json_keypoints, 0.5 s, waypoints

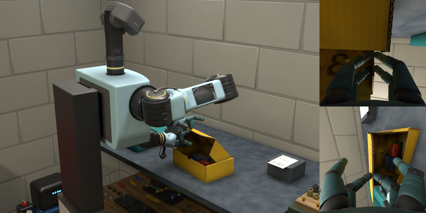R 409 15 1061, 84 -1 -54, -54 1 -84, 100, tips 19 -63 131, 19 53 132, -19 7 127, -19 -9 128. L 474 148 962, 97 1 -25, -2 100 -3, 0, tips 18 9 131, 19 -7 131, -19 -7 131, -19 9 131. Base. Camera -580 -1222 1669, 53 79 -30, 83 -56 -1
{"right": {"points": [308.0, 16.0, 1126.1, 441.5, 14.3, 1112.1, 376.7, 15.1, 1010.7], "thumb": [18.6, -63.4, 131.5], "index": [18.6, 53.1, 131.6], "middle": [-18.6, 7.0, 127.4], "ring": [-18.6, -8.5, 127.5]}, "left": {"points": [358.1, 146.7, 991.4, 474.3, 158.0, 961.6, 474.7, 138.0, 962.2], "thumb": [18.3, 9.3, 130.5], "index": [18.6, -6.5, 130.6], "middle": [-18.6, -7.2, 131.2], "ring": [-18.6, 8.6, 130.5]}, "base": [0.0, 0.0, 0.000]}

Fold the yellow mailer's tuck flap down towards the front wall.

{"right": {"points": [301.8, 15.9, 1116.1, 435.5, 14.2, 1105.7, 373.5, 15.1, 1002.7], "thumb": [18.6, -63.3, 131.5], "index": [18.6, 53.1, 131.7], "middle": [-18.6, 1.1, 124.6], "ring": [-18.6, -1.1, 124.0]}, "left": {"points": [355.7, 146.4, 991.8, 471.6, 170.9, 961.5, 472.5, 124.3, 963.1], "thumb": [18.4, 22.2, 130.7], "index": [18.6, -20.0, 130.7], "middle": [-18.6, -20.4, 131.2], "ring": [-18.6, 21.0, 130.5]}}
